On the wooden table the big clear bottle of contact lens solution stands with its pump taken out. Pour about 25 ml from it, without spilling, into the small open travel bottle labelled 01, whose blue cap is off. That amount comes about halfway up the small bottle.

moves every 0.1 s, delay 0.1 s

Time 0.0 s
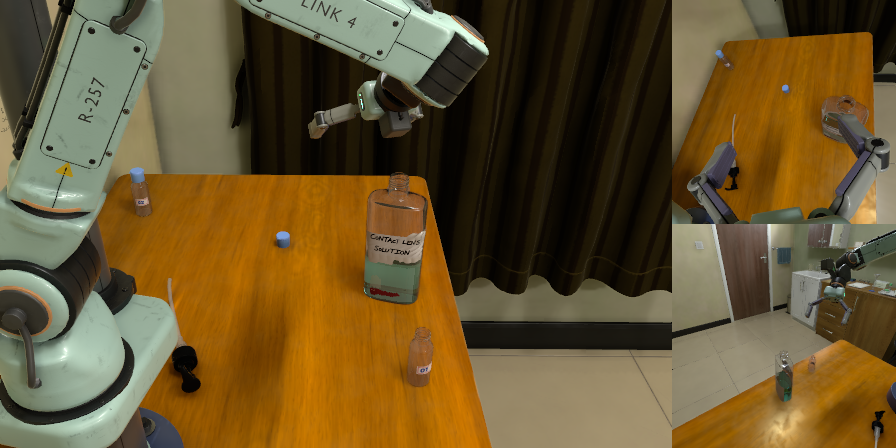C533 R510572412470565570593504536092e476512350

hold
R501501500
R504504501498497497500
R511509503496494493500
R519515505493488488500
R527520508490484484500e522513510
R534524511487479481500e528518514
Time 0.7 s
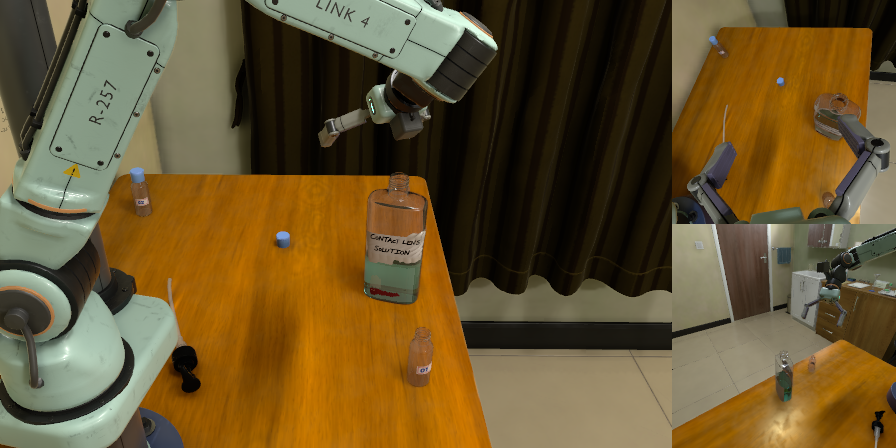C533 R514576413471572563589497545092e480515353

R538525515486475479500e531523518
R540525519485472480500e533528525
R538523522485471482500e533532530
R532521524486470486500e531536534
R524519526488471491500e527538537
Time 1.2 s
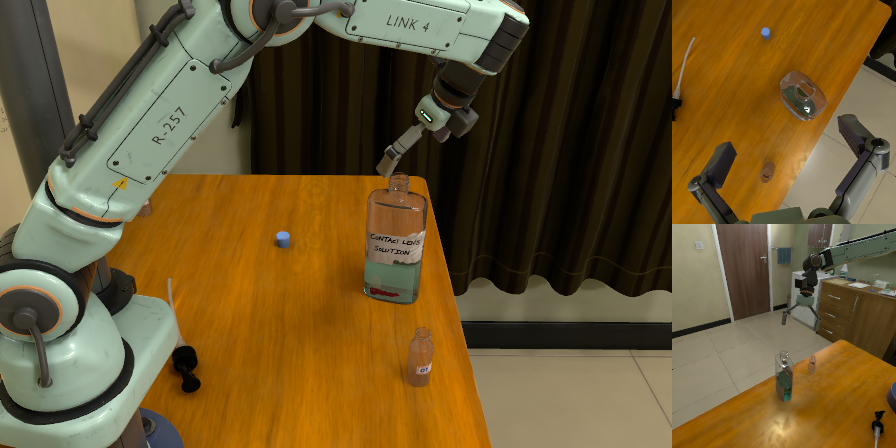C533 R529585420473589536565489575092e493526362

R515516526490473496500e523540538
R506514525492475501500e518540538
R499511523495478505500e513537535
R493508520497482507500
R490506517499486508500
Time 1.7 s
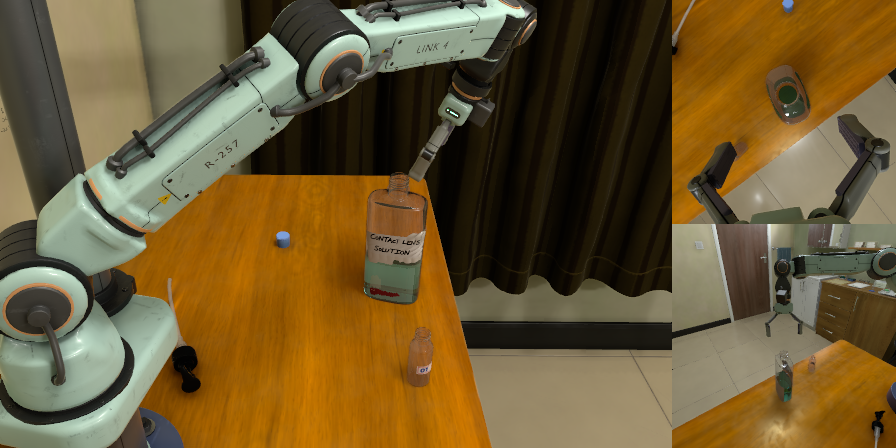C533 R532591430464592516536498593092e500541376

R490504513500489507500
R492503509500493505500
R495502505500496503500
hold
hold
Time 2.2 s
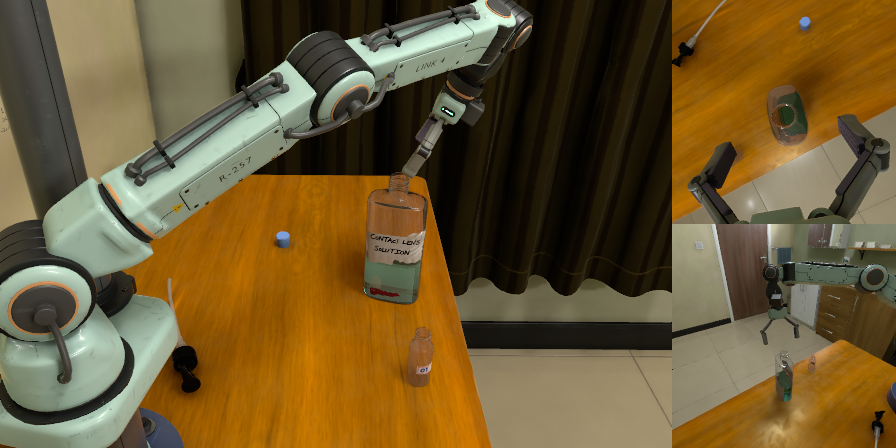C533 R529592434456589512527500596092e501547381

R500500500
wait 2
R500504500501500501500
R499509500501501503500
R498520500502501507500
R497529500503501510496
R496539500504501512500
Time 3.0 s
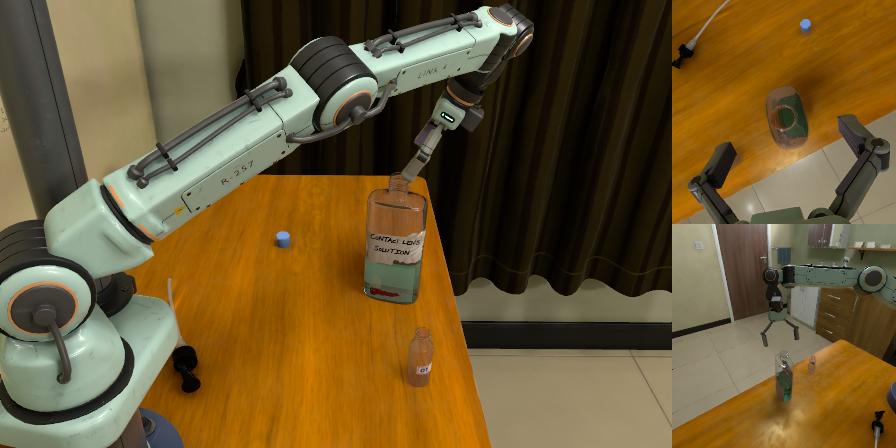C533 R529595434453587513527500596092e503550381

R495544501504501514480
R495543501504501513500
R496537501503500511490
R497528501503500508500
R498520501502500506500
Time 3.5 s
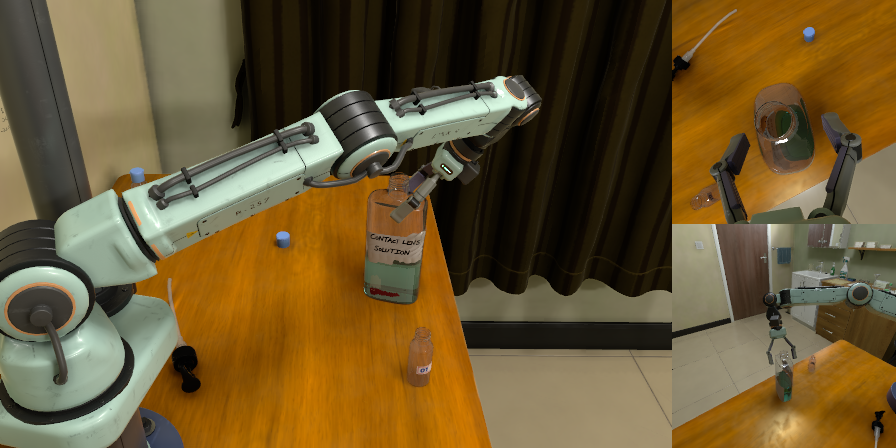C533 R527611434439577518528500596069e508563380

R498512500
R499506500
hold
R500500500500500500460
R500500500500500500460
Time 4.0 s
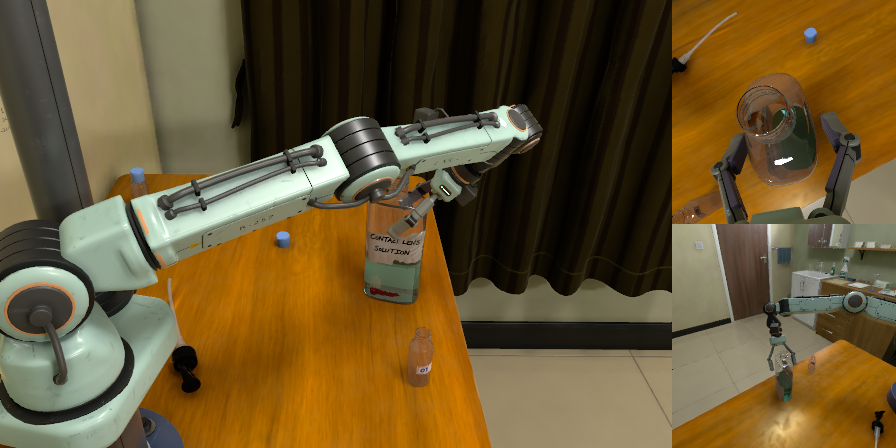C533 R526615434436574519528500596069e508566381

R500500500500500500460
R500500500500500500460
R500501500500500500490
R500501500500500500490
R500501500500500500490
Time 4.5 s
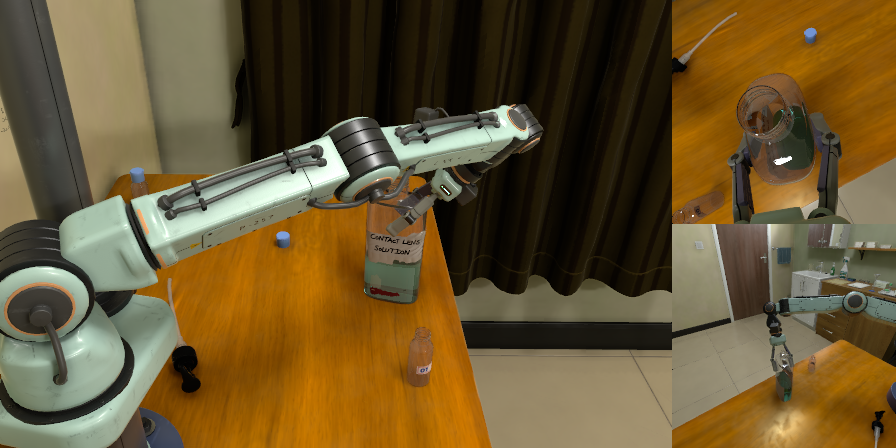C533 R526615434436574519528500596048e508566381

hold
hold
hold
hold
hold
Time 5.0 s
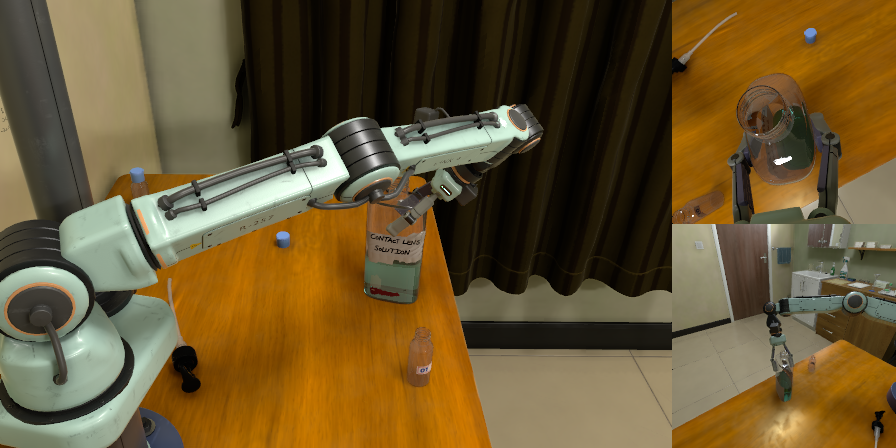C533 R527615434436574519528500596048e508566381

hold
R500496500
R501490500
R505482499504502499500
R511476497509504497500
R517476494514508495500
R521481490517510494500
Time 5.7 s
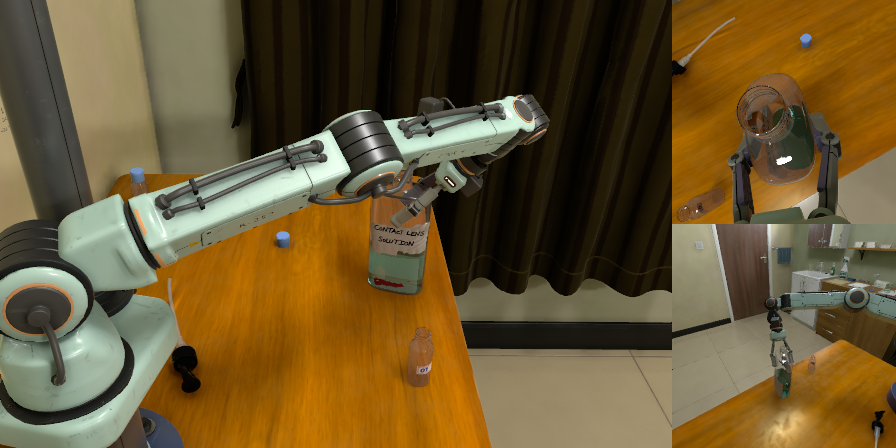C533 R529609433438574526531492595048e509562376

R522487486518513493500
R523493483518514492500
R521497480518515491500
R520501478517515491500
R519504476517516490500
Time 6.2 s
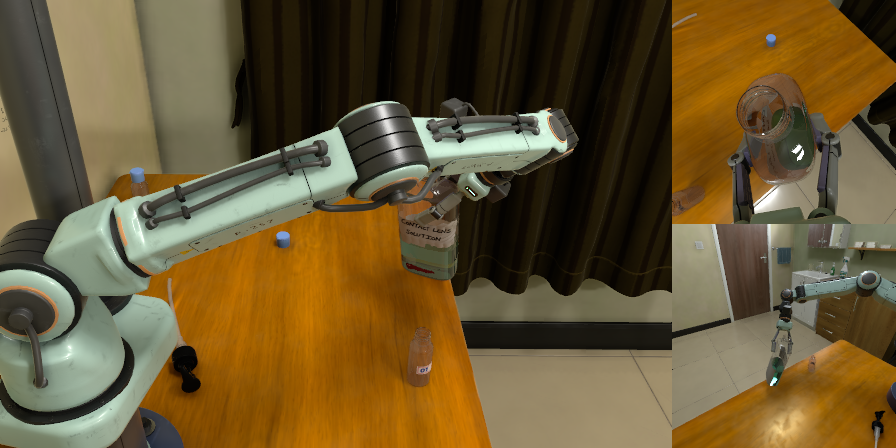C533 R538606427454570555546466582048e512553357

R518506474516516489500
R516508472516516489500e494491450
R514510471515516488500e493494451
R511512470515516487500e492497453
R509514469514516486500
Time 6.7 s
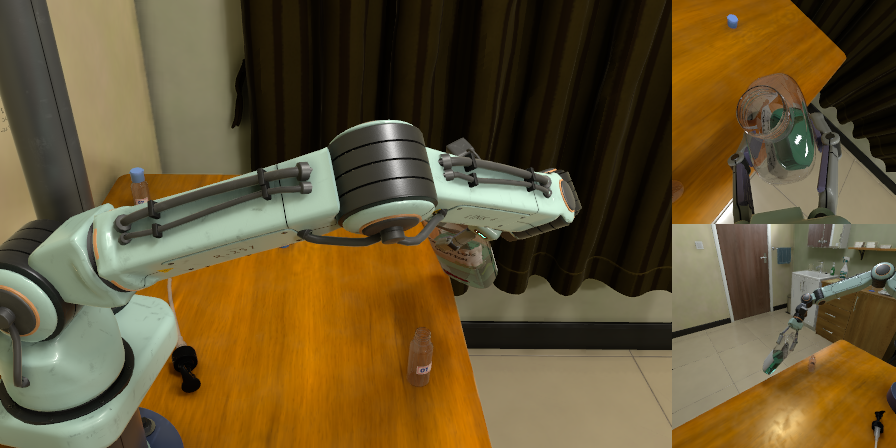C533 R544610417479561576554442561048e510550337

R507514469514515485500
R505516470514514485500
R503517471514513485500
R502517473513513484500
R500517477512511484500
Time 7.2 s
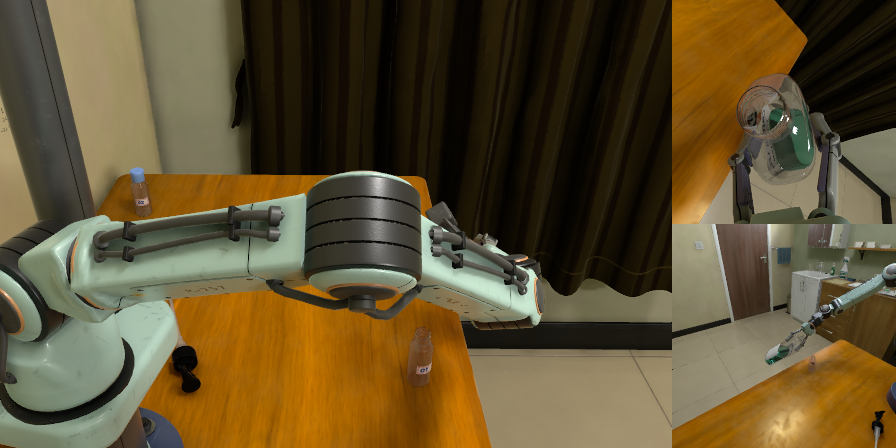C533 R546616405506546588550422538048e507552322

R499517480510509485500
R498516485509507486500
R498515488508505487500
R499513492508504487500
R499512494507503488500
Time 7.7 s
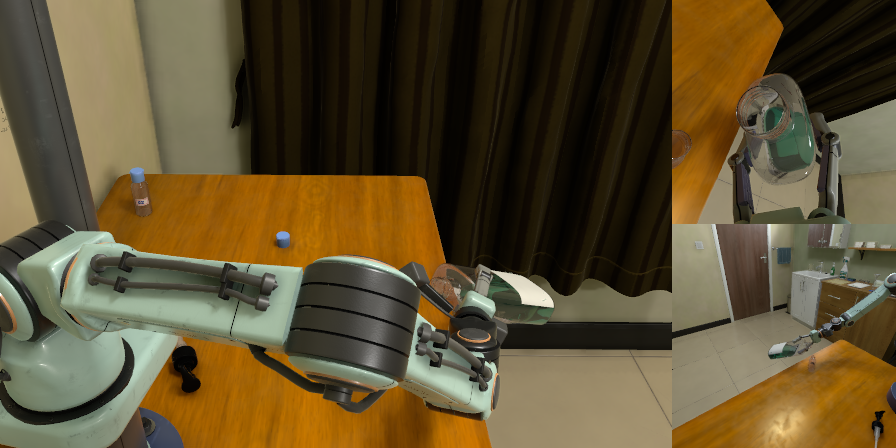C533 R546623399523532592537410523048e506561314

R499510497506502490500
R499507498505501493500
R500504499503500495500
hold
hold
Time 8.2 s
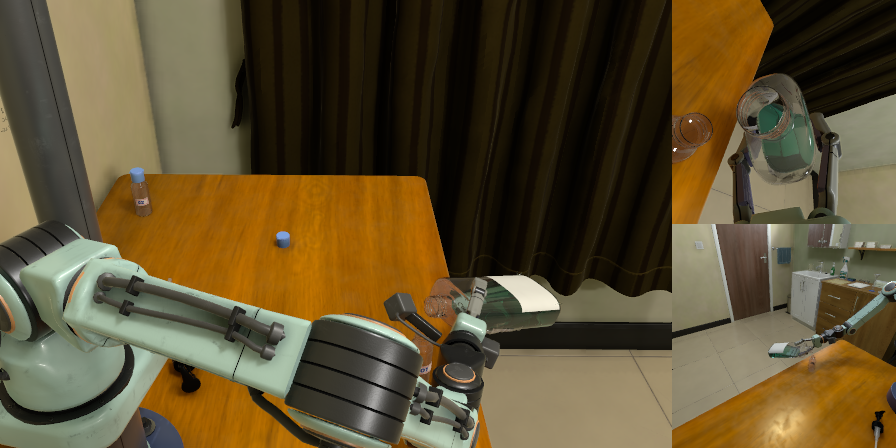C533 R545626398527525593529406517048e506567312

hold
hold
R500500500501500499500
hold
R500501500502500498500
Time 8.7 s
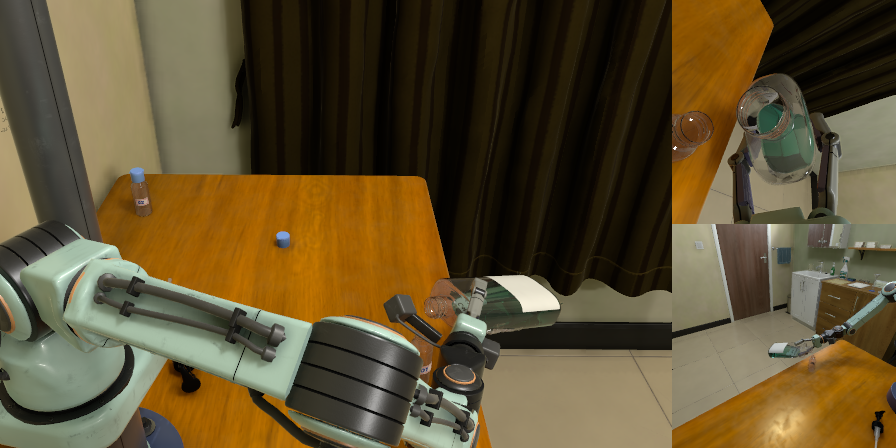C533 R545626398527524593528405516048e506568312

R500501500502500497500
R500502500502500496500
R501502500502500496500
R501502500502500496500
R501502500502500496500
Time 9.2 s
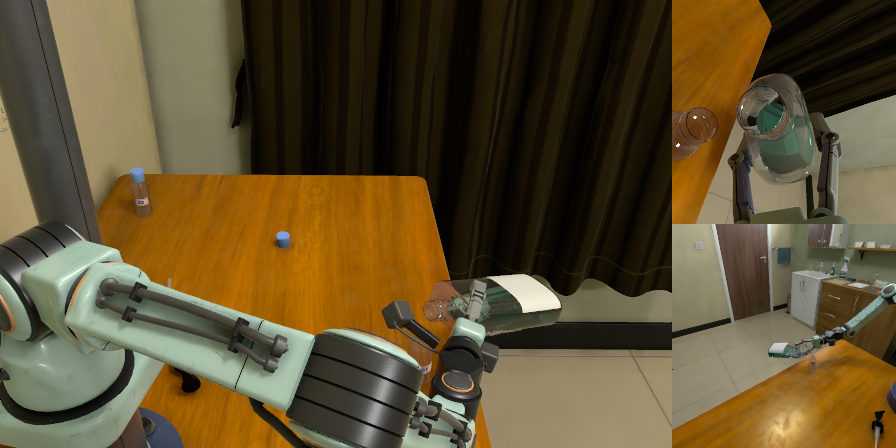C533 R546627398528521594525404514048e506570312

R500502500503500496500
R500502500503500495500
R500502500503500495500
R500501500503500495500
R500501500503500495500
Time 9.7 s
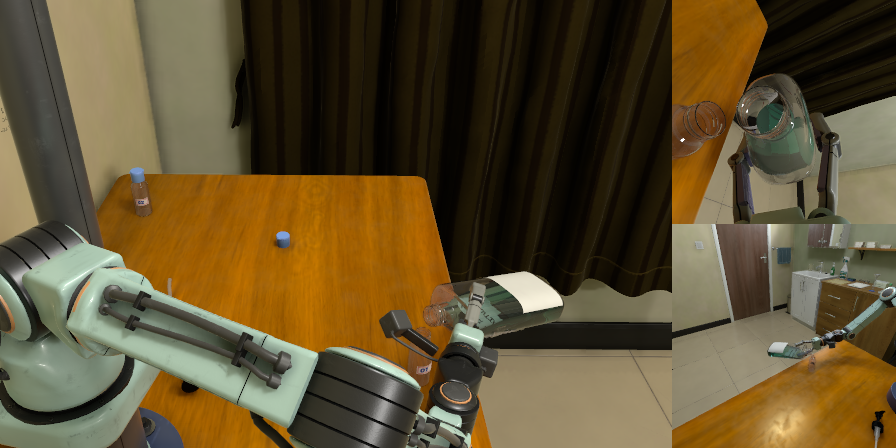C533 R546628398529517594519403511048e506574312

R500500500503500495500
R500500500503500495500
R500500500503500495500
R500499500503500495500
R500499500503500495500
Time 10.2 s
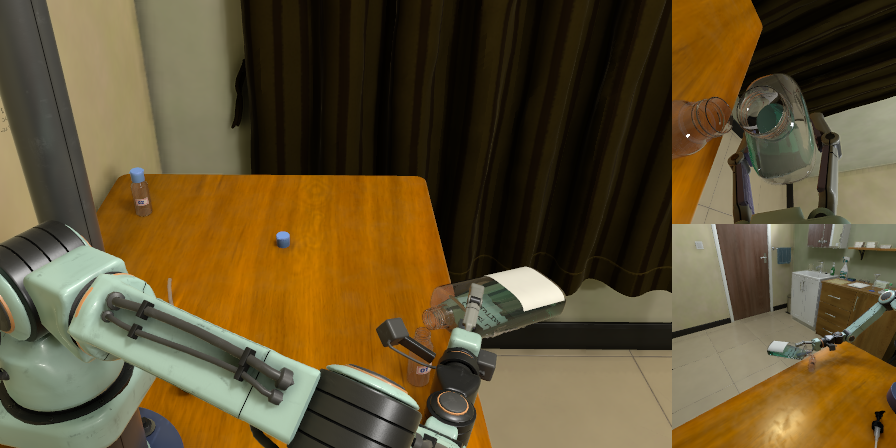C533 R546628398530512595513401508048e506577311

R500498500503500495500
R500498500503500495500
R500498500503500495500
R499497500503500495500
hold
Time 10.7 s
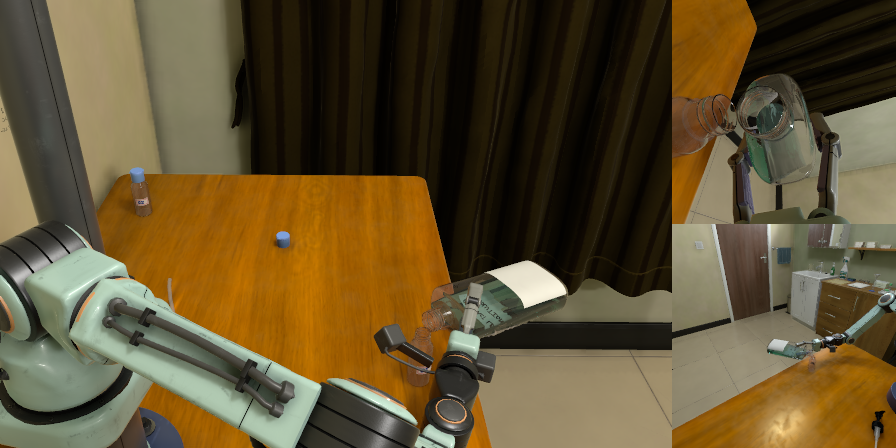C533 R546628398530506595507400504048e506580311

R499497500502500496500
R500498500502500497500
R500498500502500497500
R500498500502500497500
hold
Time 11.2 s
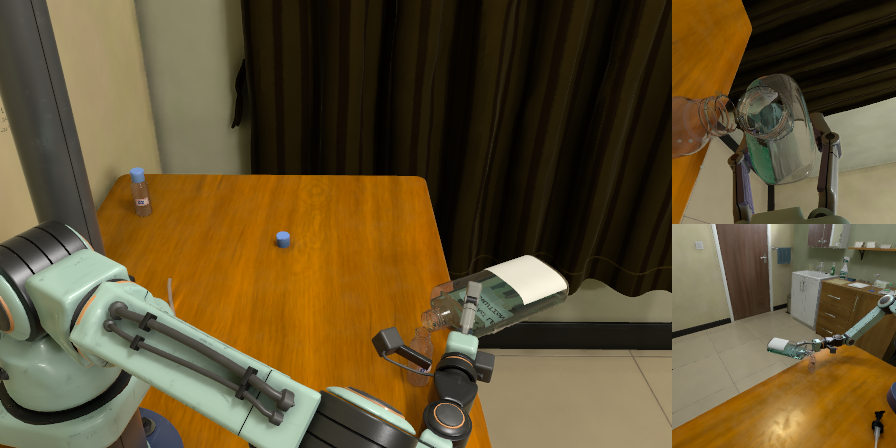C533 R545627398530503595504400502048e506581311

R500498500502500498500
R500499500501500498500
hold
R500499500
hold
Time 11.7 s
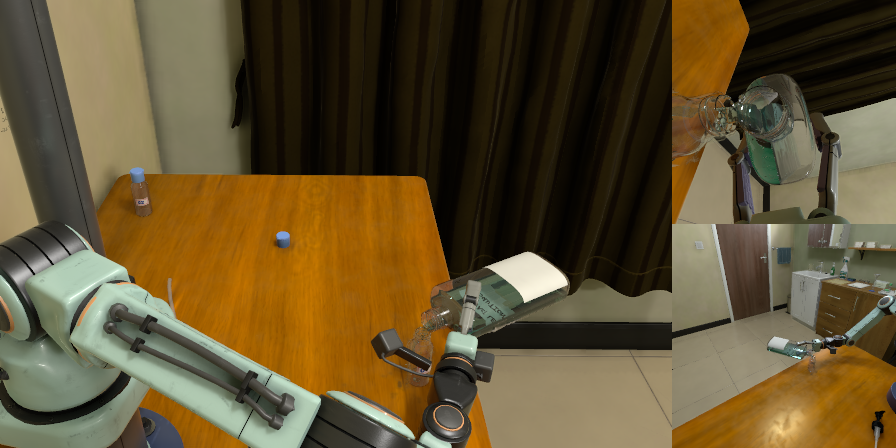C533 R545627398531502595502400501048e506582311

hold
hold
hold
hold
hold
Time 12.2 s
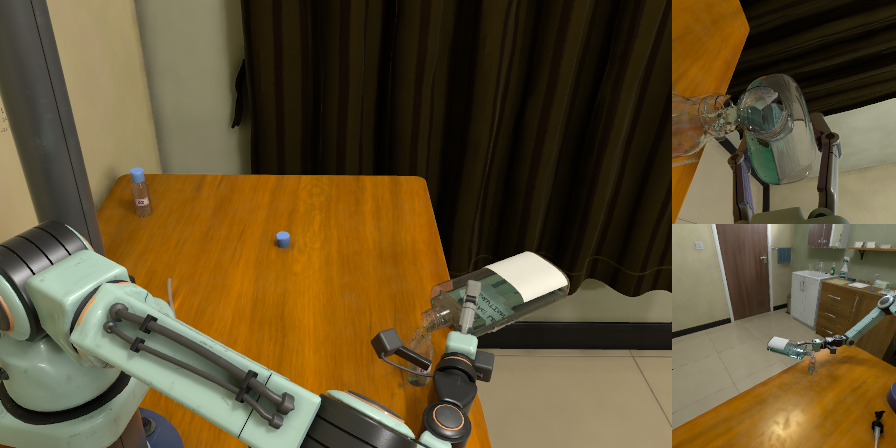C533 R545627398531502595502400501048e506582311

hold
hold
hold
hold
hold
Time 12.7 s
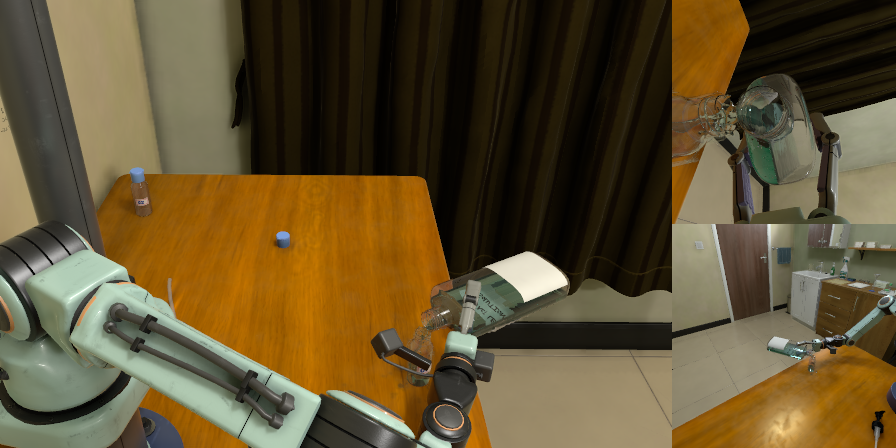C533 R545627398531502595502400501048e506582311

hold
hold
hold
hold
hold
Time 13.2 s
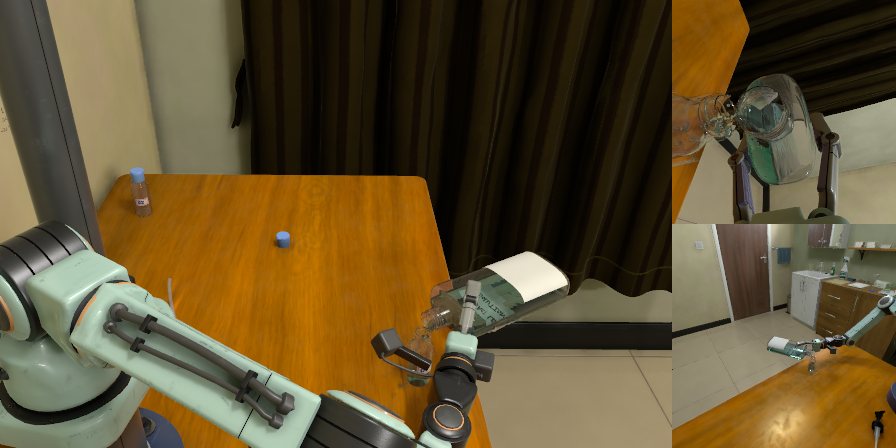C533 R545627398531502595502400501048e506582311

hold
hold
hold
hold
hold
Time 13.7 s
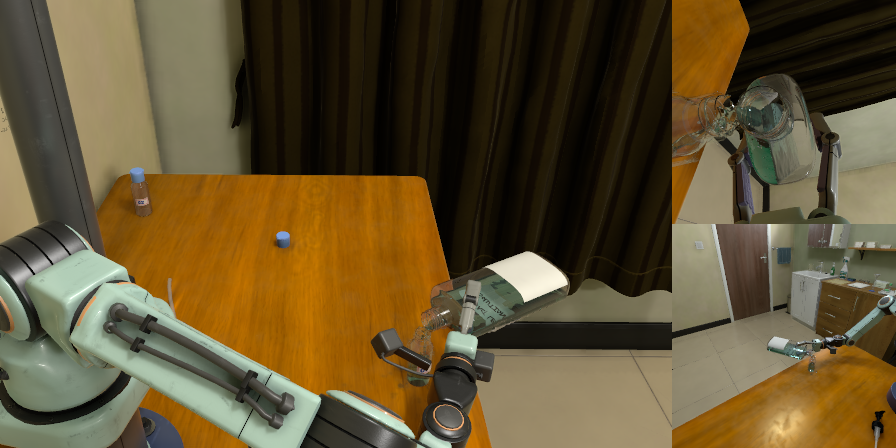C533 R545627398531502595502400501048e506582311

hold
hold
hold
R500500499500500501500
R500501499499500502500
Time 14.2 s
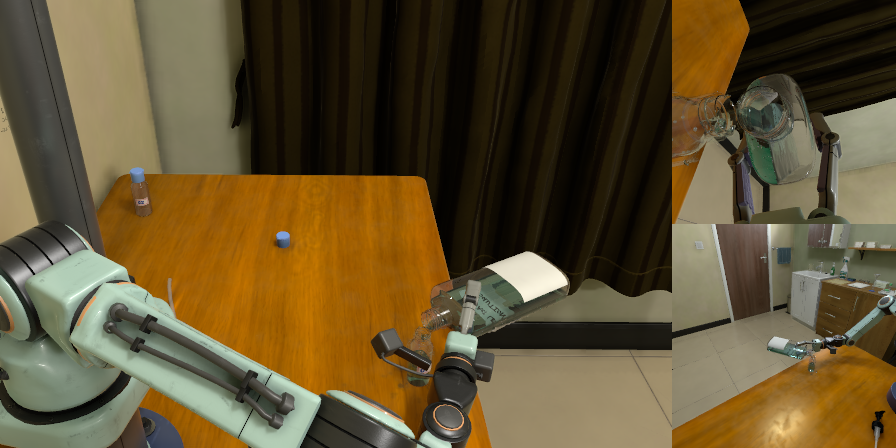C533 R545627398531502595502400501048e506582311

R499502499498500504500
R499503499497500505500
R499503500496500507500
R499503500496500508500
R500501500495500510500
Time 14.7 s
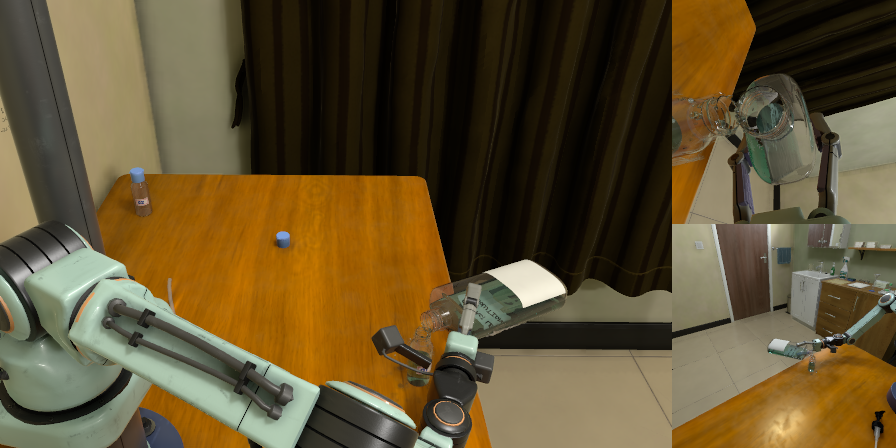C533 R545628398530509595510401506048e506578311

R501498500493500512500
R501492501491500515500
R501486502490499518500
R502480505489498520500
R502477509488496520500
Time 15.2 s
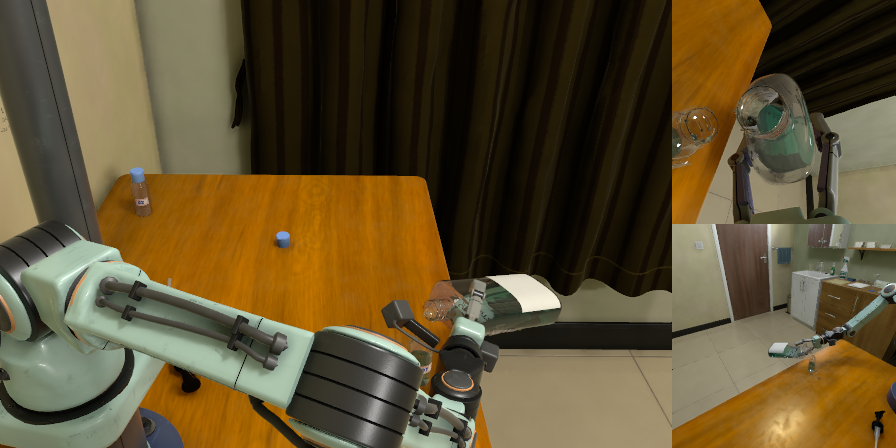C533 R546625398526527593531407518048e506565313

R502476515488494520500
R502476519488491519500
R502477523488489518500
R500477526487488517500
R498479528487487515500
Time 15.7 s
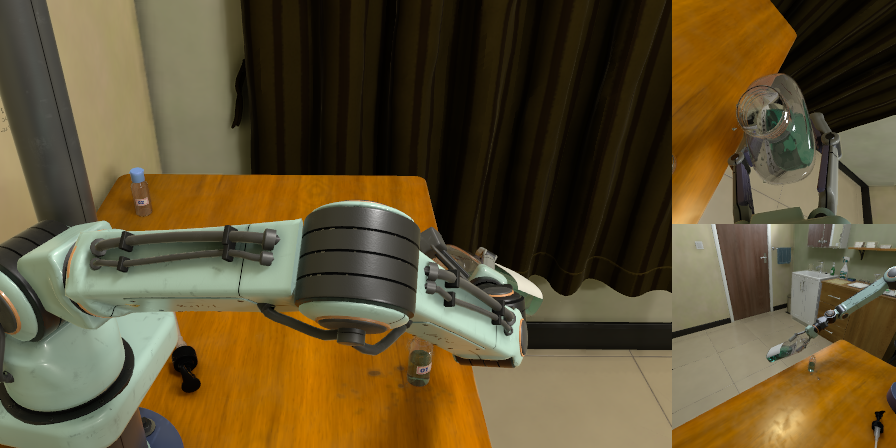C533 R546616405504548588551423539048e507551323

R496480530487486515500
R494483530487485514500
R492483531486484513500
R490485530486484512500
R487487530486484512500
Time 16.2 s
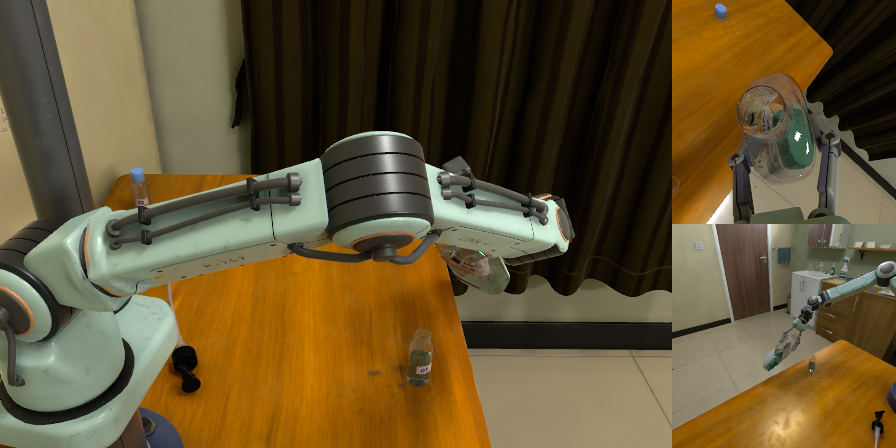C533 R544609417476562575553444563048e510549339

R485489529485484511500
R483491528484484511500
R482493525484484510500
R480495523483485510500
R478499520483485509500
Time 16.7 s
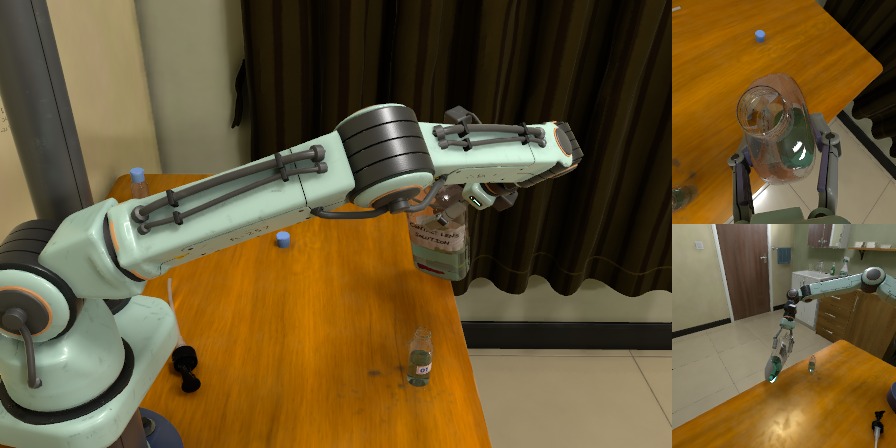C533 R537606428452571552544468584048e512554358

R477503518482486508500
R478508515482487507500
R480512512483489506500
R484516508486492505500
R487518504490494504500
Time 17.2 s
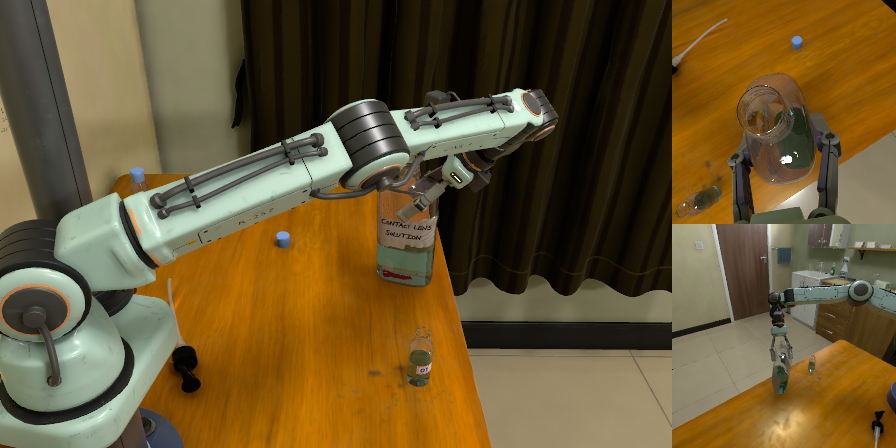C533 R529609434438575524531494595048e509562377

R492518502
R496515501
R498510500
hold
hold
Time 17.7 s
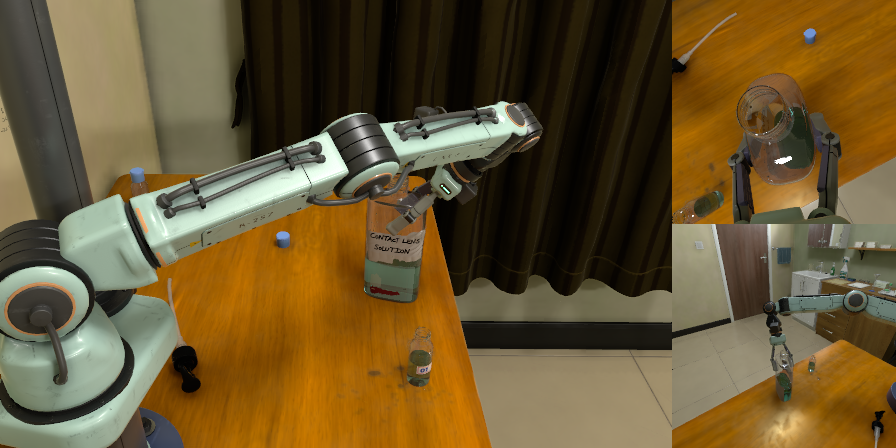C533 R526615434436574519528499596048e508565381

hold
hold
hold
hold
hold
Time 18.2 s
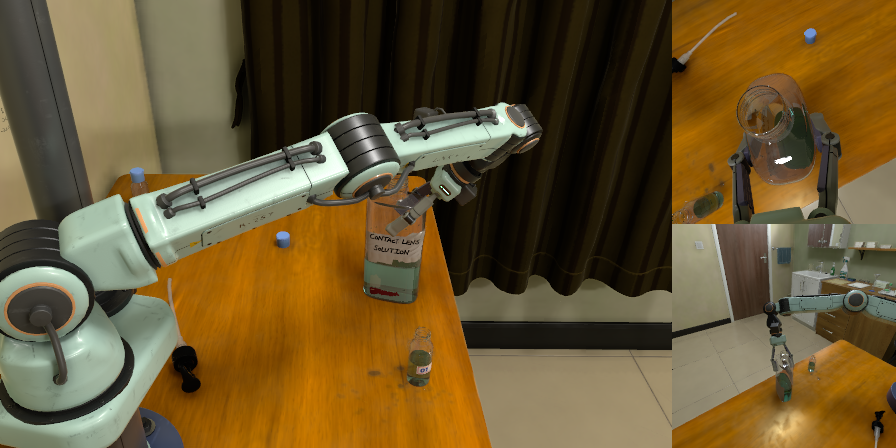C533 R526615434436574519528499596048e508565380

R500501500499500501521
hold
hold
hold
hold
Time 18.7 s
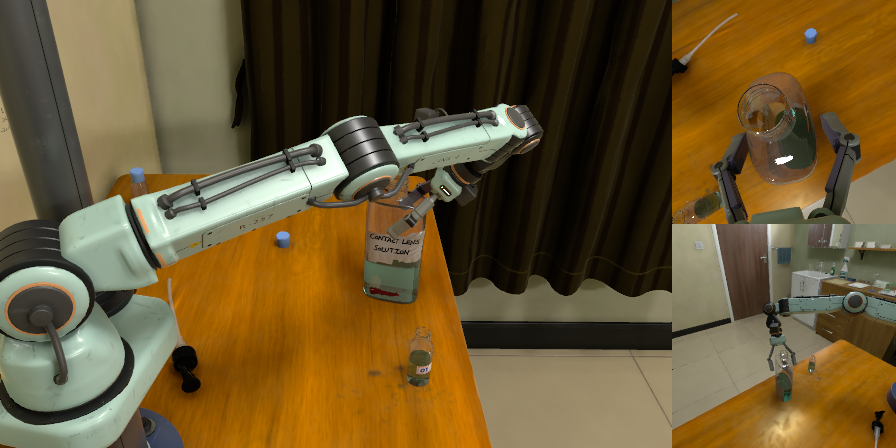C533 R526615434435574519528500596069e508566381

hold
R500498500500500499523
R501494500500500498500
R502487499499500496500
R503478499498500493500
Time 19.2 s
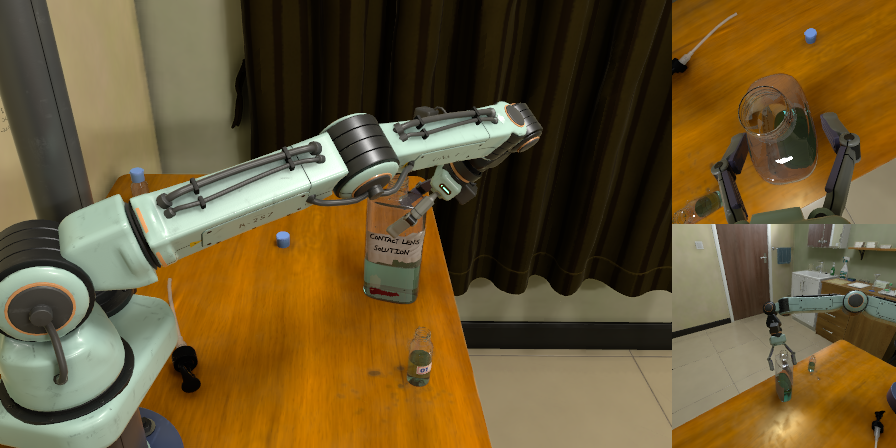C533 R526614434437575519528500596076e508565381

R504467499497500490500
R505458499496500487500
R505454499496500486500
R505457498496500487500
R504464498497500489500
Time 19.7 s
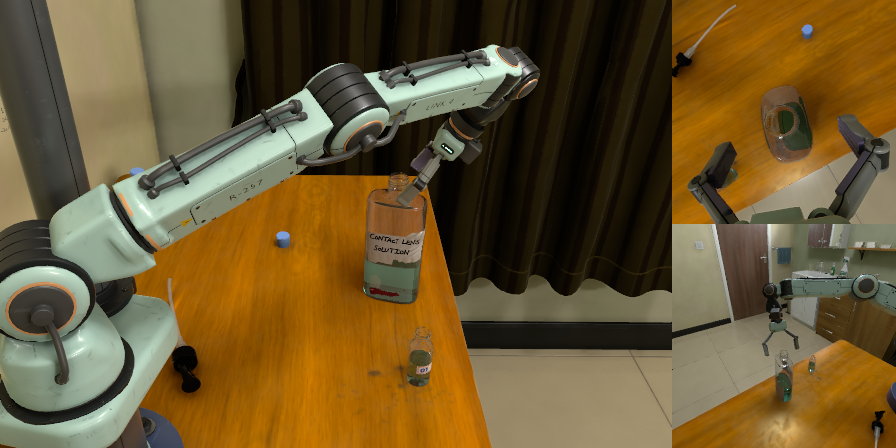C533 R528599434450585515528500596092e504551380

R503474499497500492500
R502484499498500495500
R501492500499500497500
hold
hold
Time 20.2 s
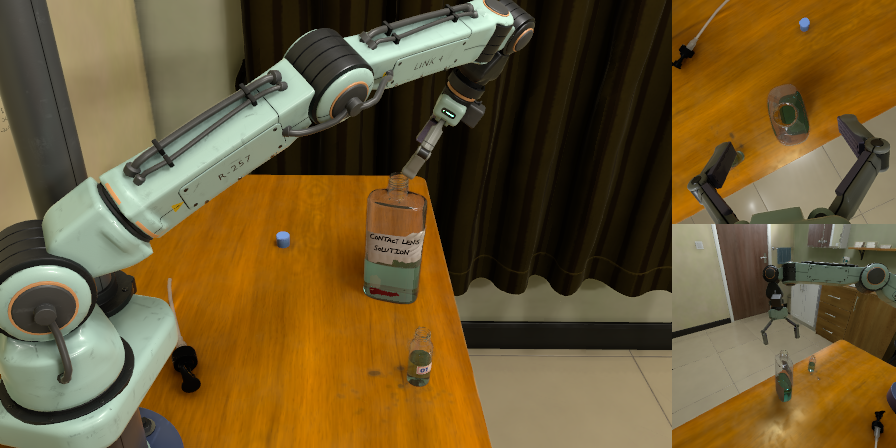C533 R529592433456589513528500596092e501546381

hold
hold
hold
hold
hold
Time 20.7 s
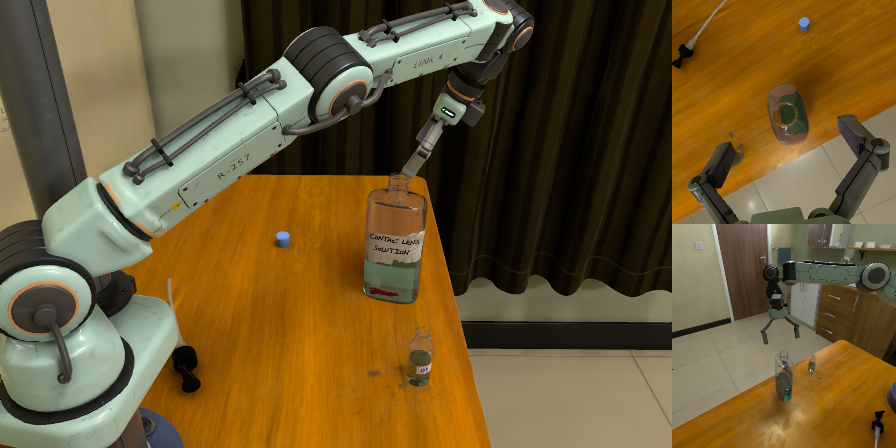C533 R529592433457589513528500596092e501546381

hold
hold
hold
hold
hold
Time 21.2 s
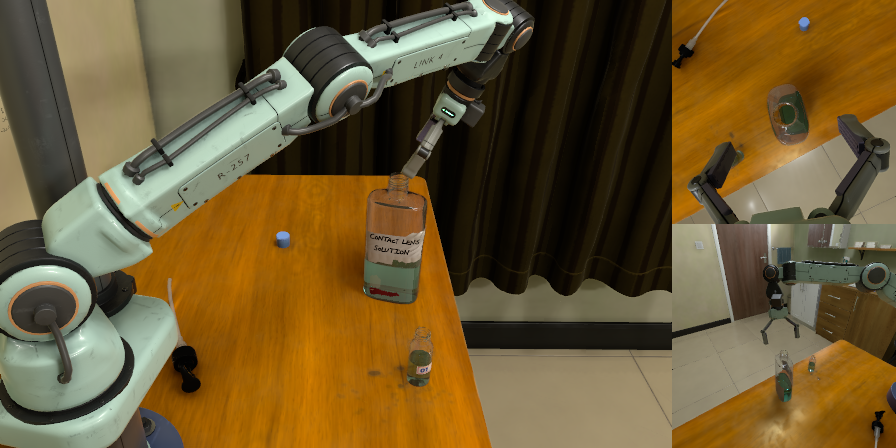C533 R529592433457589513528500596092e501546381

hold
hold
hold
hold
hold
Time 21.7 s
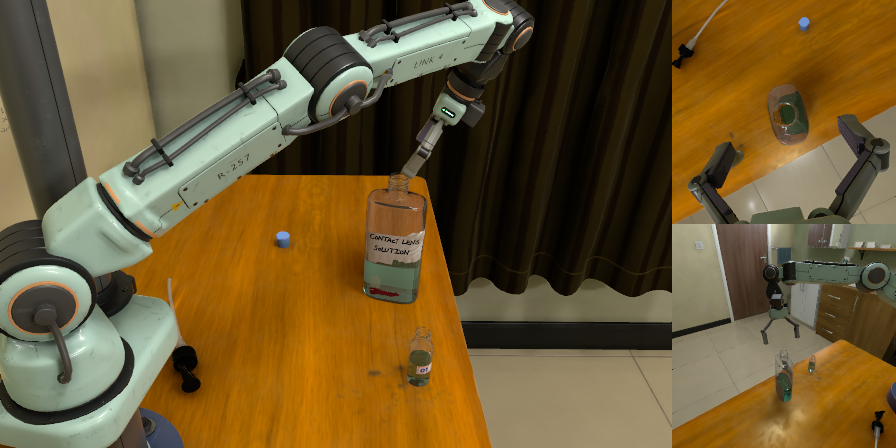C533 R529592433457589513528500596092e501546381

done
